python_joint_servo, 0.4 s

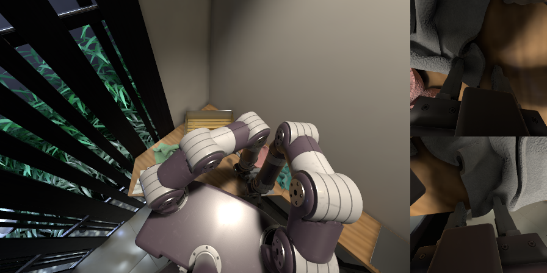R joints -19 42 49 105 4 -17 -14, 277 -120 817, 2 -1 -100, 48 -88 2, 47. L joints -37 54 31 86 2 7 -103, 357 -33 815, 2 -2 -100, -66 75 -3, 49. Torso joints 805. Base. Head 25 57. Camera 1 30 1668, 49 23 -84, 42 -91 0
right.servo_j([-0.324, 0.733, 0.850, 1.832, 0.073, -0.289, -0.246])
right.gripper.move(0.047)
left.servo_j([-0.638, 0.942, 0.548, 1.498, 0.027, 0.126, -1.803])
left.gripper.move(0.049)
torso.move(0.805)
base.move(0.000, 0.000, 0.000)
head.move(0.430, 0.999)

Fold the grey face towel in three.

right.servo_j([-0.303, 0.728, 0.848, 1.834, -0.008, -0.273, -0.188])
right.gripper.move(0.040)
left.servo_j([-0.641, 0.948, 0.539, 1.494, -0.007, 0.158, -1.766])
left.gripper.move(0.043)
torso.move(0.804)
